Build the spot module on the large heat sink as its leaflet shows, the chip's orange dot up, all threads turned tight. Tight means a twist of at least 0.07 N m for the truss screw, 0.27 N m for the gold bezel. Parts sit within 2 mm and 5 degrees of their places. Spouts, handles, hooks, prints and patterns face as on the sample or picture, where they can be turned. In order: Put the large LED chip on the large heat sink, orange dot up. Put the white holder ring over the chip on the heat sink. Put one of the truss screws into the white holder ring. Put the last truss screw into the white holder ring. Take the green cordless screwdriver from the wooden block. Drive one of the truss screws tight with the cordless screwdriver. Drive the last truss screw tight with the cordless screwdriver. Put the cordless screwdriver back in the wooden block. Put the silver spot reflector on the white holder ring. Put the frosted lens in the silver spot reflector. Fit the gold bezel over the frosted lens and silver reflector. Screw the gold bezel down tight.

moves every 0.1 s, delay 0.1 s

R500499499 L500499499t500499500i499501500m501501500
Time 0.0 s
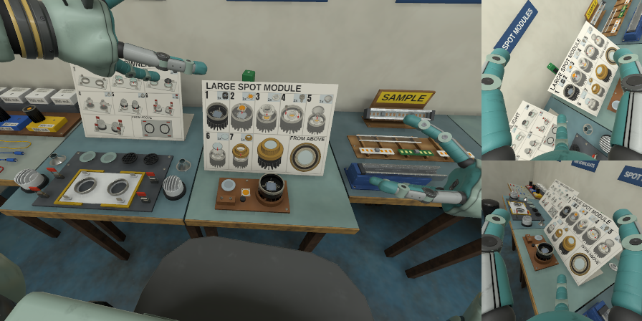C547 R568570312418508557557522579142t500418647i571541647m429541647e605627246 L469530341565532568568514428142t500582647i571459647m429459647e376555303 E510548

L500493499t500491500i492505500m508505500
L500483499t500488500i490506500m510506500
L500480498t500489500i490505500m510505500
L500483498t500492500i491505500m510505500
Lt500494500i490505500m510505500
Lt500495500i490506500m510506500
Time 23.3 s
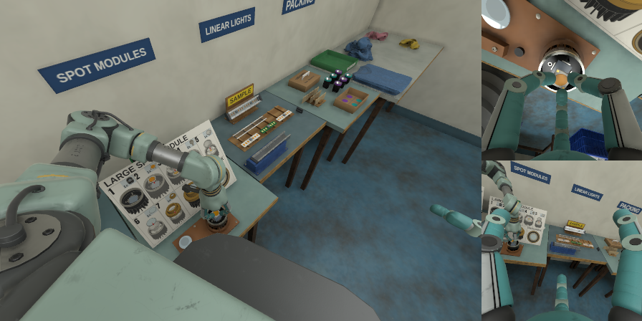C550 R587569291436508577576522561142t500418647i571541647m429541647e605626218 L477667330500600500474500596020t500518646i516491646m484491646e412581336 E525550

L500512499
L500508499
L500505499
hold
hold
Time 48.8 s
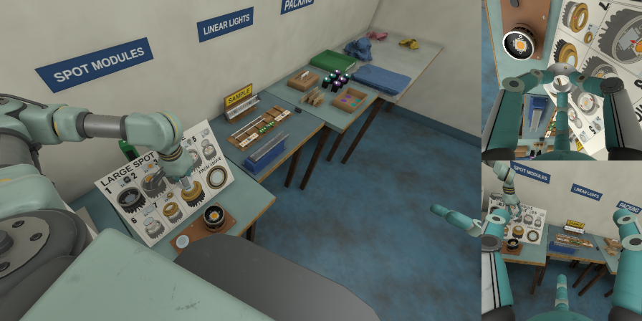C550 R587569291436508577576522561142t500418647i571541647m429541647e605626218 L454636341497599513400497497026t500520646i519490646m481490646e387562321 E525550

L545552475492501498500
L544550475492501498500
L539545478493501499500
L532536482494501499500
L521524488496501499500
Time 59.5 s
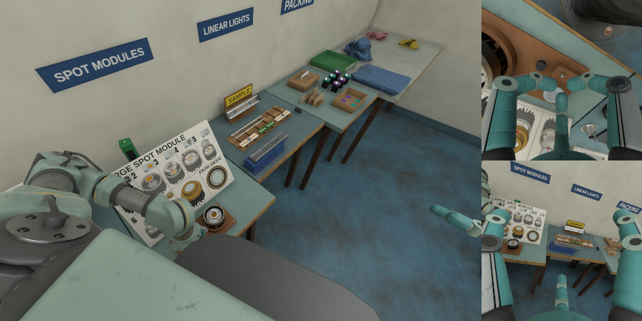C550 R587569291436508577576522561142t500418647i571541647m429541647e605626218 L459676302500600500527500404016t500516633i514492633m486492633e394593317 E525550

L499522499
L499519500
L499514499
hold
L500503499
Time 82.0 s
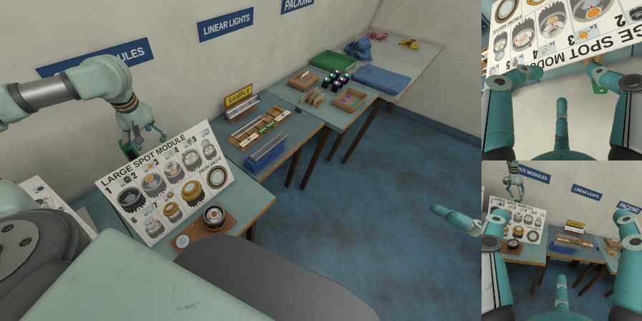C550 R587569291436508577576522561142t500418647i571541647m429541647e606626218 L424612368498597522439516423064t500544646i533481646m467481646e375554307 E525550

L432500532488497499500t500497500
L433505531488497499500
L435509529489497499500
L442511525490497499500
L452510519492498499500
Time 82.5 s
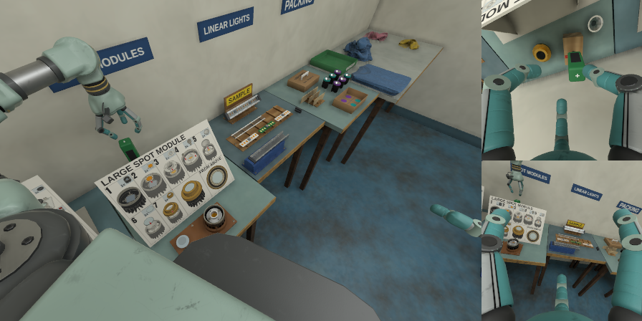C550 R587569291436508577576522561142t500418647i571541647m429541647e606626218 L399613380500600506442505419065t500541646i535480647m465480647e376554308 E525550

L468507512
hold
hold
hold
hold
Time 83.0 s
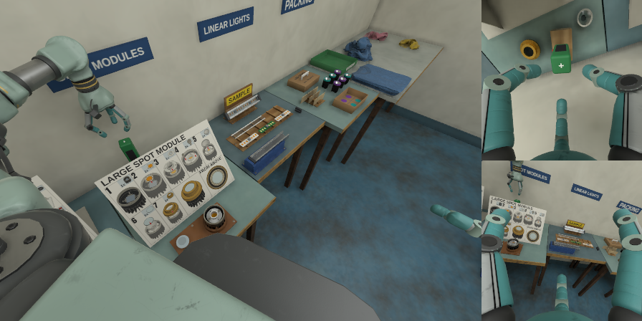C550 R587569291436508577576522561142t500418647i571541647m429541647e606626218 L389616384501600500443501418065t500541646i535480647m465480647e379556313 E525550

hold
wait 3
L501497498
hold
hold
hold
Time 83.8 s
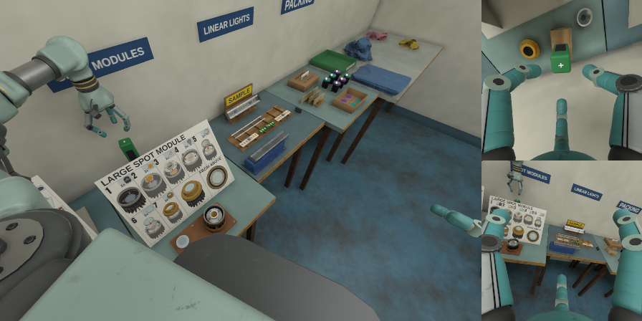C550 R587569291436508577576522561142t500418647i571541647m429541647e606626218 L388616384500600500443501418065t500541646i535480647m465480647e379556313 E525550

hold
L500500498500495500500
L501501498500490500500
L501504498499484500500
L501505499500479500500
Re500500500 L501506499500475500500e503498504
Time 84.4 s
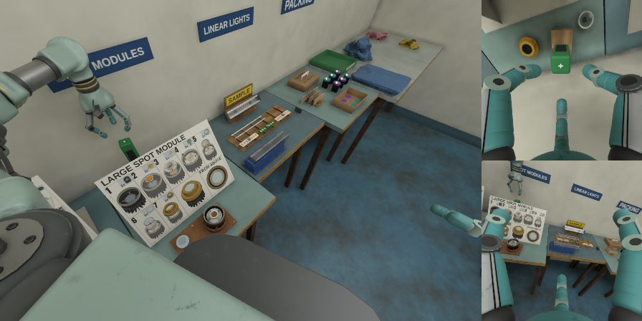C550 R587569291436508577576522561142t500418647i571541647m429541647e606626218 L388617384500600500451500413065t500541646i535480647m465480647e379556313 E525550

L501507499500473500500
L501507499500473500500
L501507499500473500500
L500507499500473500500
L500507499500472500500
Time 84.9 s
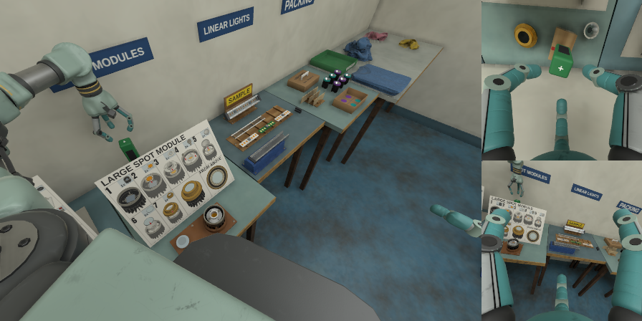C550 R587569291436508577576522561142t500418647i571541647m429541647e606626218 L389620384500600500483500401065t500541646i535480647m465480647e380555314 E525550

L500507499500472500500
L501507499500472500500
L501507499500473500500
L501507499500473500500
L501508499500473500500
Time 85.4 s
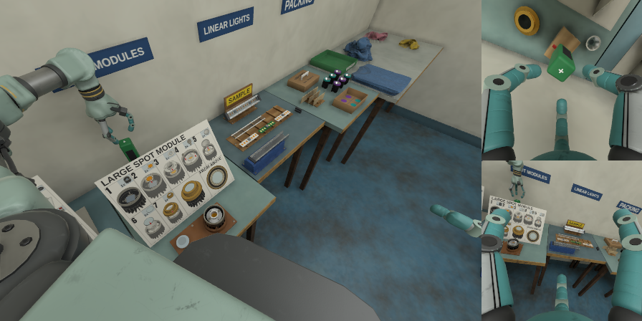C550 R587569291436508577576522561142t500418647i571541647m429541647e606626218 L389623384500600500519500402065t500541646i535480647m465480647e380556314 E525550

L501510499500474500500
L501518499500478501500
L501527499500482501500
L500540499
L500550499500494500500
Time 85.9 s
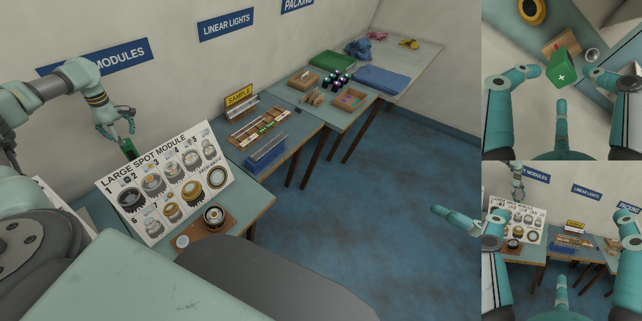C550 R587569291436508577576522561142t500418647i571541647m429541647e606626218 L389630384500600500547500412065t500541646i535480647m465480647e381558315 E525550

L500556499
L501556499t500496500i496502500m504502500
L500549498t500497500i495503499m505503499
L500539498501500500500t500489498i485509496m515509496
L500527498t500497499i496502499m504502499
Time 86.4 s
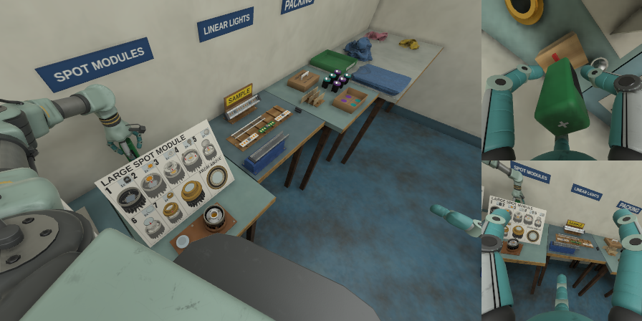C550 R587569291436508577576522561142t500418647i571541647m429541647e606626217 L389650384500600499550499414058t500538646i531482646m468482646e385564319 E525550

L500517498t500489498i488507497m512507497
Lt500503501i505496502m496496502
Li506496502m495496502
Lt500506502i506494502m494494502
L501500499t500497501i497501501m499498501
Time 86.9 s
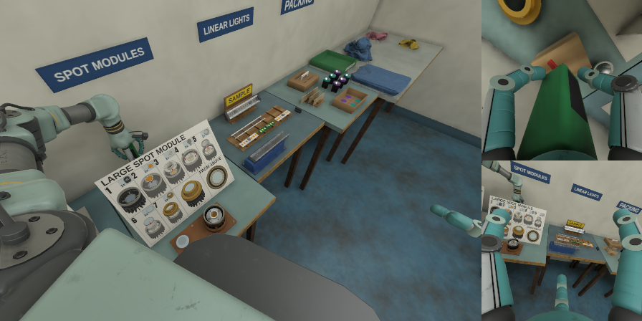C550 R587569291436508577576522561142t500418647i571541647m429541647e606626218 L388656384500600500550500414054t500534646i531483647m469483647e386568320 E525550

Lt500489500i489506500
Lt500488500m501501500
Lt500497499i496503498m506504498
Lt500492496i488507494m516510495
Lt500483491i478514487m527516488
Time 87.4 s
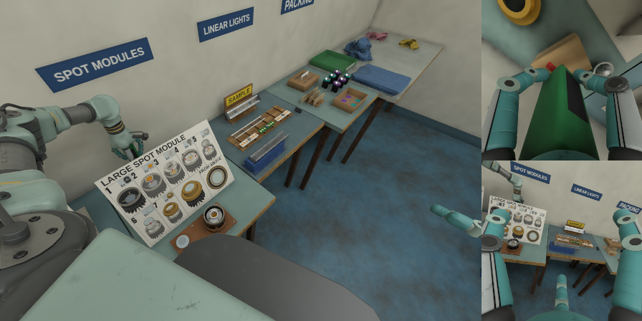C550 R587569291436508577576522561142t500418647i571541647m429541647e606626218 L389656384500600500550500414045t500528647i525485647m470482647e386568320 E525550

Lt500477489i472516483m531518485
L501497499i472515484m530517485
hold
Lm529517485
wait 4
L501496498
hold
hold
L501496499
hold
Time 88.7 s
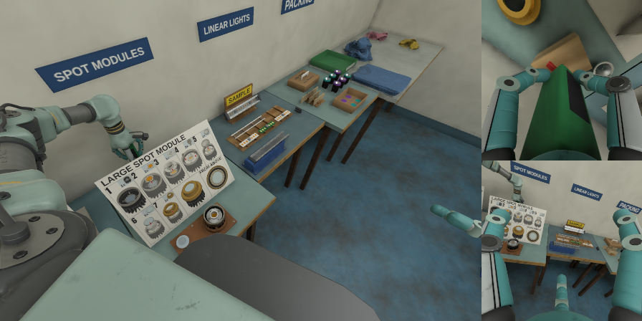C550 R587569291436508577576522561142t500418647i571541647m429541647e606626217 L389656384500600500550500414041t500526646i524487646m472484646e387568320 E525550

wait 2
L501491498
L501484498i474515485m529518485
L501472498
L501461498
L500449498
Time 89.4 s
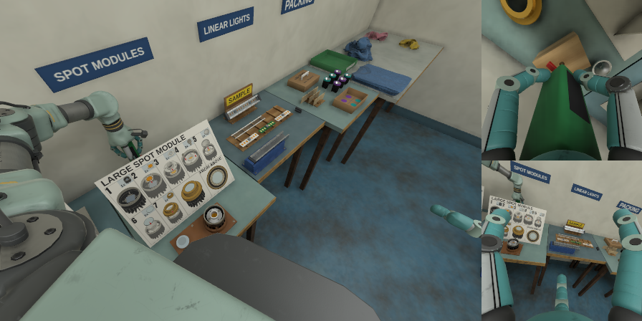C550 R587569291436508577576522561142t500418647i571541647m429541647e606626217 L389652384500600500550500414041t500526646i524488646m472484646e386566319 E525550

L501438499
L500430499
L501424498
L500421498
L502420497500501500500
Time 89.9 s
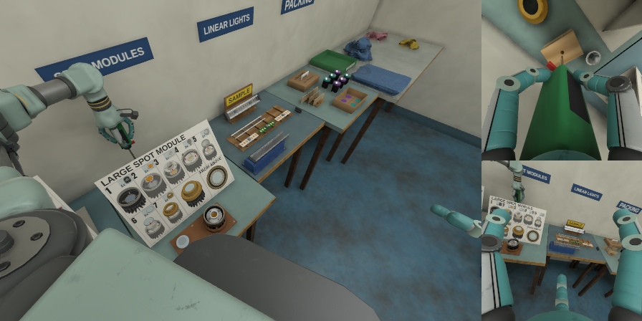C550 R587569291436508577576522561142t500418647i571541647m429541647e606626217 L389630384500600500550500414041t500526646i524488646m472484646e381559315 E525550

L505421495502504501500
L511424492504508501500
L517427488507514502500
L523431484509518503500
L529436480511522504500
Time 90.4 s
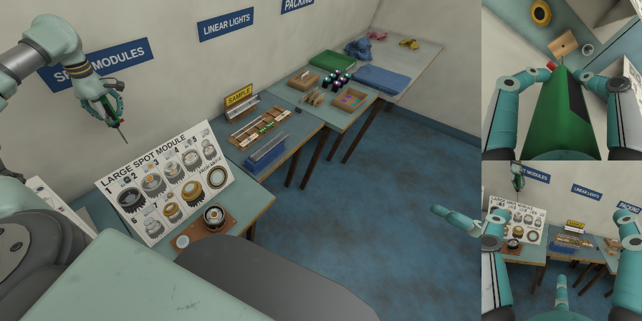C550 R587569291436508577576522561142t500418647i571541647m429541647e606626217 L392602383499600504543504410041t500526646i524488646m472484646e378553312 E525550

L534443477512523505500
L542456473512524505500
L549469470511524506500
L556481466511524506500
L560489463511524507500
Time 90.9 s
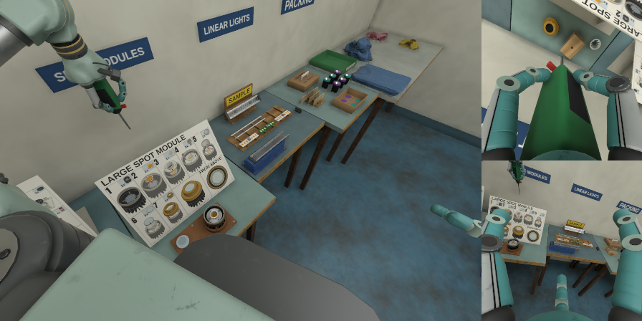C550 R587569291436508577576522561142t500418647i571541647m429541647e606626218 L406584375496598520514521403041t500526646i524488646m472484646e375550306 E525550

L562493462511523508500
L562496461511523509500
L561501462509523509500e511496515
Re499498499 L559508464506523509500e514495521
L555519467500523508500i474514486m528519485
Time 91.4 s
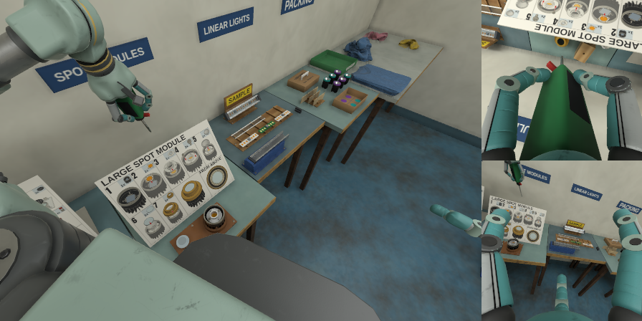C550 R587569291436508577576522561142t500418647i571541647m429541647e606626218 L429583362494593535482534408041t500526646i524488646m472484646e375550307 E525550

L551530470496523507500
L546541472491523507500
L544547474489523506500
L542550475487524505500
L542552475487524504500e529514531
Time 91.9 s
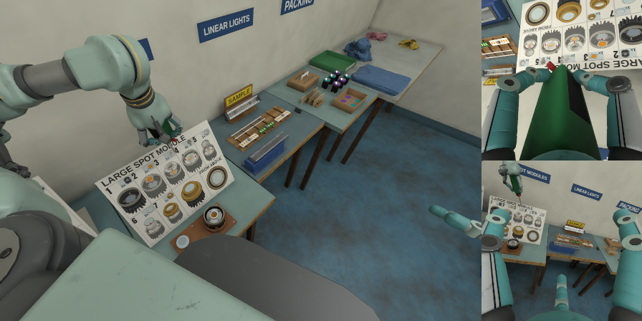C550 R587570291436508577576522561142t500418647i571541647m429541647e605626217 L447597352495595531452524415041t500526646i524488646m472484646e382551316 E525550

L542552475487524504500
L542552475487524503500
L542552475487524502500
L542551475487524501500
L541551476488524501500
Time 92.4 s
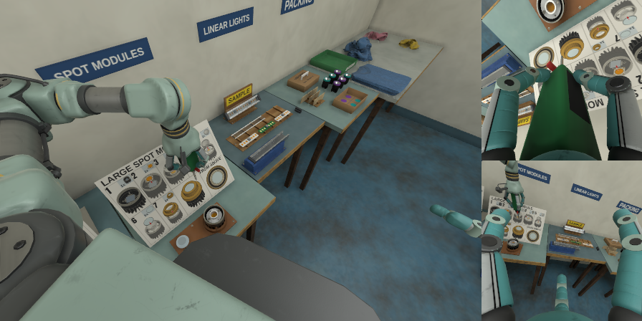C550 R587569291436508577576522561142t500418647i571541647m429541647e606626217 L463616343497599515428509431041t500526646i524488646m472484646e393557328 E525550

L540550476489524500500
L535545479490522500500
L530537482492518499500
L520524487494512499500
hold
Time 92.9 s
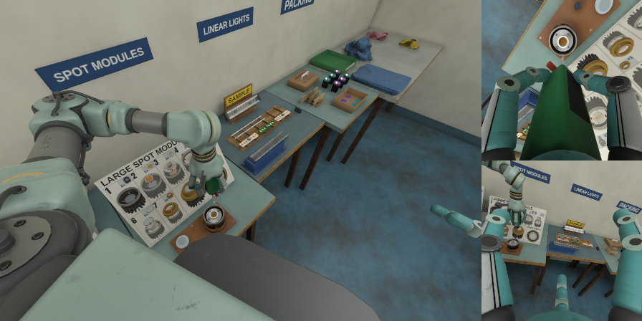C550 R587569291436508577576522561142t500418647i571541647m429541647e605626217 L476634335499600502411500454041t500526646i524488646m472484646e406569335 E525550

hold
hold
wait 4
L499498500
L498499500t501477489
hold
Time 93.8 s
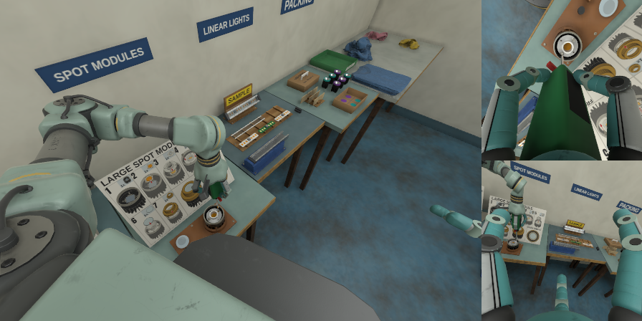C550 R587570291436508577576522561142t500418647i571541647m429541647e605626217 L478637334500600500410500457041t500526646i524488646m472484646e408572336 E525550

hold
hold
hold
L500501499
L501505498
L501509498
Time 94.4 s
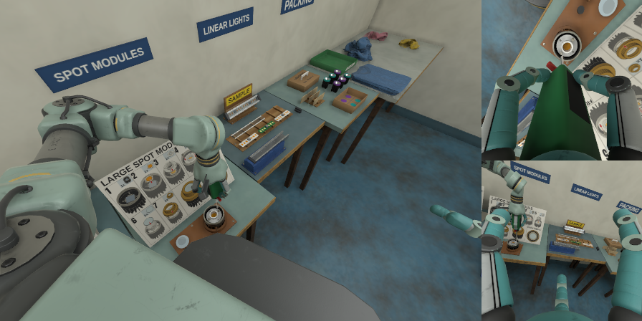C550 R587569291436508577576522561142t500418647i571541647m429541647e605626217 L478637334500600500410500457041t500526646i524488646m472484646e408572336 E525550

L501511498
L501511499
L500509499
L500507499
L500506498
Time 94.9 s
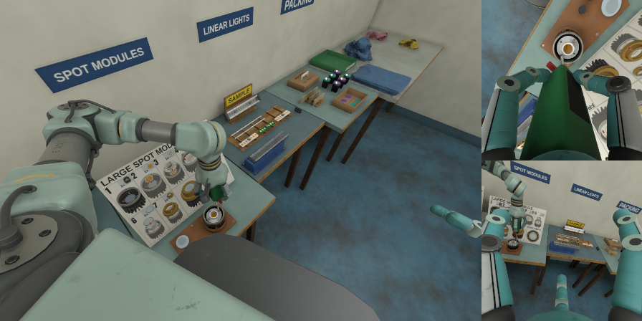C550 R587569291436508577576522561142t500418647i571541647m429541647e605626217 L478641334500600500410500457041t500526646i524488646m472484646e409575336 E525550

L500505498
L500506499t501478489i474515486m527519485
Lt501478490
hold
hold
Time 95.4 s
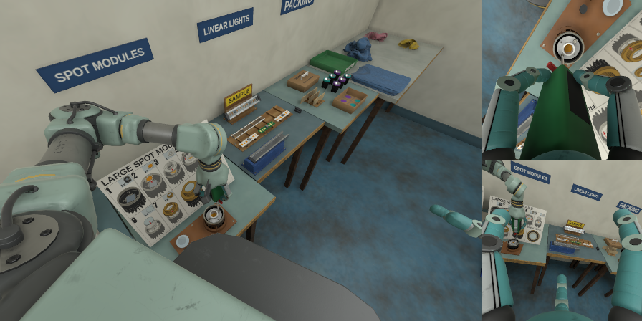C550 R587570291436508577576522561142t500418647i571541647m429541647e605626218 L479642335500600500410500457041t500527646i523488646m472485646e409575336 E525550

hold
hold
hold
hold
hold
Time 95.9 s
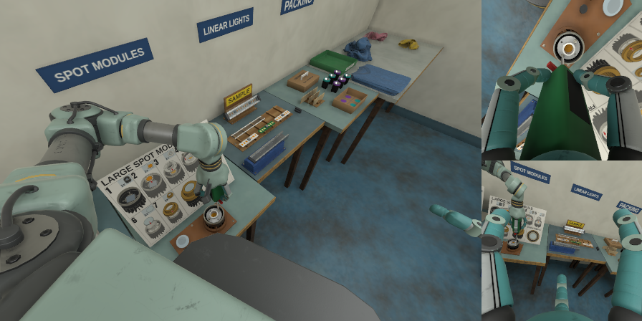C550 R587570291436508577576522561142t500418647i571541647m429541647e605626218 L479642335500600500410500457041t500527646i523488646m472485646e409575336 E525550

hold
L498505498t501478489
Lt501478489
Lt501477489
Lt501477490
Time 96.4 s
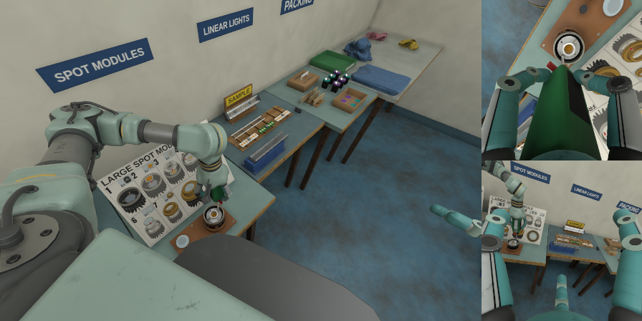C550 R587570291436508577576522561142t500418647i571541647m429541647e605626218 L479643335500600500410500457041t500527645i523488646m472485646e409575336 E525550

Lt501478490
Lt501478490
Lt501477490
L499501499500499500500t501477490
L499498499500497500500t501477490
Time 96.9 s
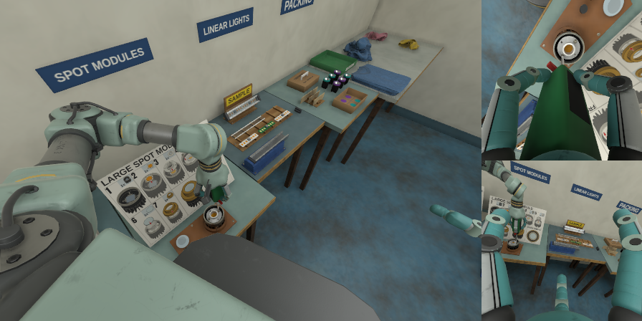C550 R587570291436508577576522561142t500418647i571541647m429541647e605626218 L479643335500600500410500457041t500527645i523488646m471485646e409575336 E525550

L499494499500495500500t501477490
L499491499500494500500t501476489
L498488498500495500500t501476489
L497486496t501476489m527518486
L493486491t501476489
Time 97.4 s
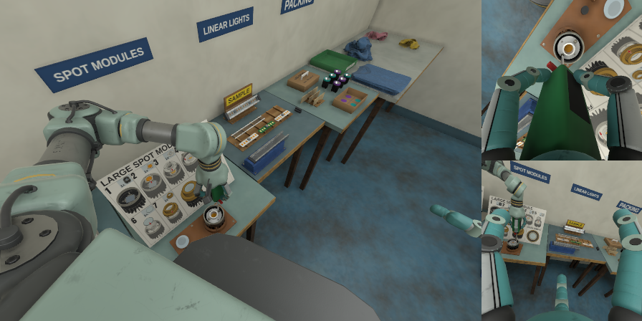C550 R587569291436508577576522561142t500418647i571541647m429541647e605626217 L478641334500600500412500452041t500527646i523488646m471485646e409574336 E525550

L488487487t501476489
L482491482t501477489
L479495479t501477489
L481499480t501476489
L485502483t501476489
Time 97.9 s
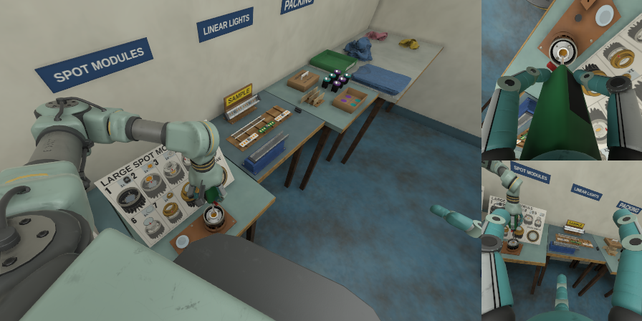C550 R587569291436508577576522561142t500418647i571541647m429541647e605626217 L474638330500600500413500451041t500527646i523488646m471485646e404572334 E525550

L490502489t501476489
Lt501476489m526518486
L498499497t501476489
Lt501476489
Lt501476489
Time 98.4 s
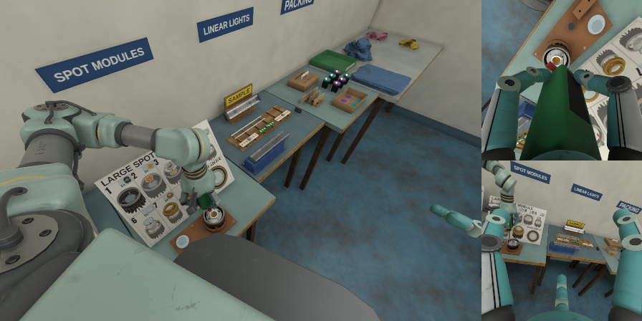C550 R587569291436508577576522561142t500418647i571541647m429541647e605626217 L470639326500600500413500451041t500527646i523488646m471485646e401572332 E525550

Lt501476489
Lt501476489
L500500499t501476489i474515485
L500503500t501476489
L500507500t501476489
L500508500t501476489
L500508499t501476489
L500507499t501476489
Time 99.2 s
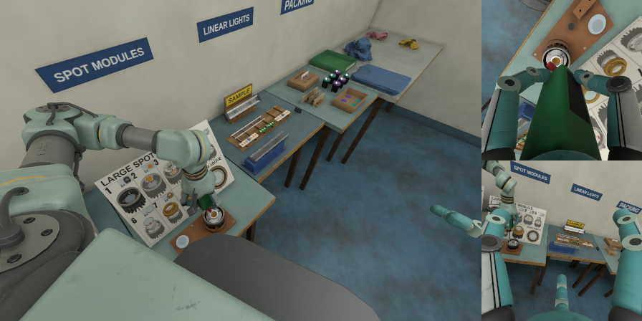C550 R587569291436508577576522561142t500418647i571541647m429541647e605626217 L470641326500600500413500451041t500527646i523488646m471485646e401573331 E525550

L500506498t501476489
L500506499t501478489
Lt501478489
Lt501478489
Lt501477490
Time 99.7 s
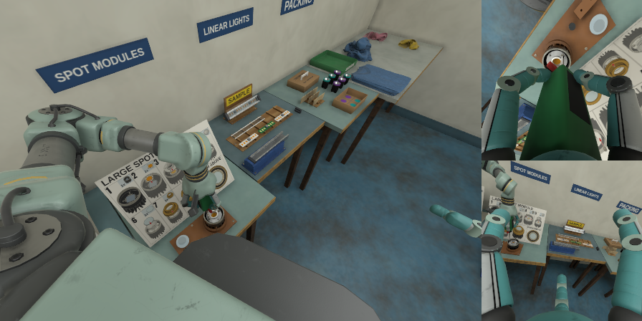C550 R587570291436508577576522561142t500418647i571541647m429541647e605626218 L471642327500600500413500451041t500527645i523488646m471485646e401574332 E525550

Lt501477490
Lt501477490
Lt501477490
Lt501477490
Lt501477490i474515486m526517487
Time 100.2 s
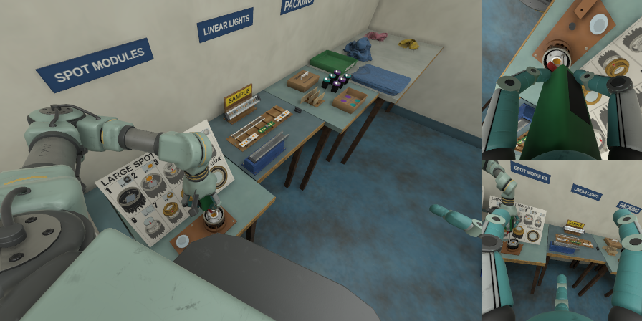C550 R587570291436508577576522561142t500418647i571541647m429541647e605626218 L471642327500600500413500451041t500527645i523488646m471485646e401574332 E525550

Lt501477490
Lt501477490
Lt501477490
Lt501477490
Lt501477490
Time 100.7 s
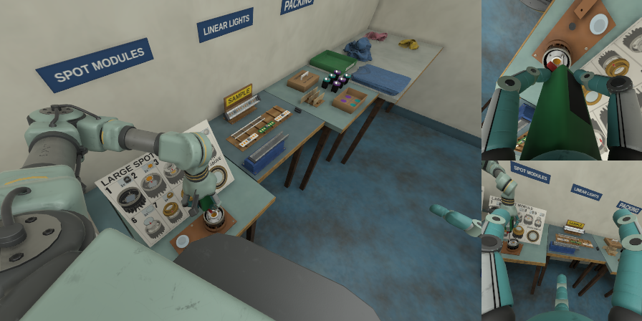C550 R587570291436508577576522561142t500418647i571541647m429541647e605626218 L471642327500600500413500451041t500527645i523488646m471485646e401574332 E525550

Lt501477490
Lt501477490
Lt501477490m525517487
Lt501477490
Lt502477490
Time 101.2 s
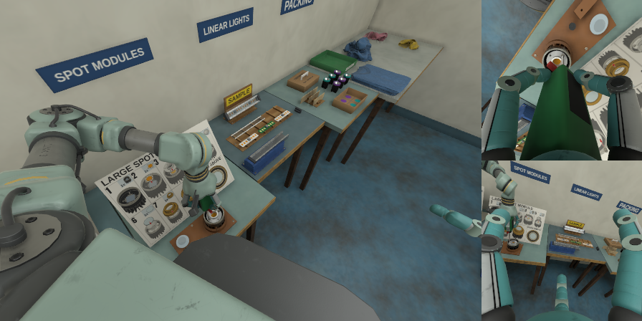C550 R587570291436508577576522561142t500418647i571541647m429541647e605626218 L471643327500600500413500451041t500527645i523488646m471485646e401574332 E525550

Lt502477490
Lt502477490
Lt502477490
Lt502477489
Lt502477489i474516485
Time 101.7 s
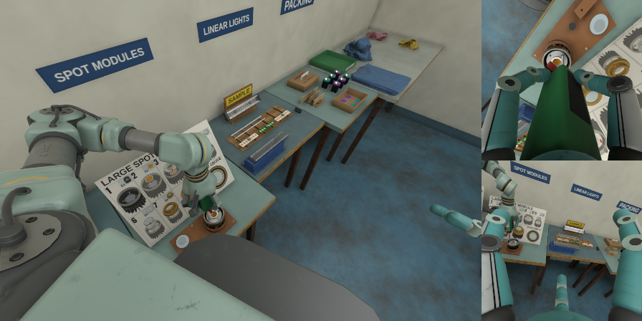C550 R587570291436508577576522561142t500418647i571541647m429541647e605626218 L471643327500600500413500451041t500527645i523488646m471485646e401574332 E525550

Lt502477489
Lt502477490
Lt502477490
Lt502477490
Lt502477490
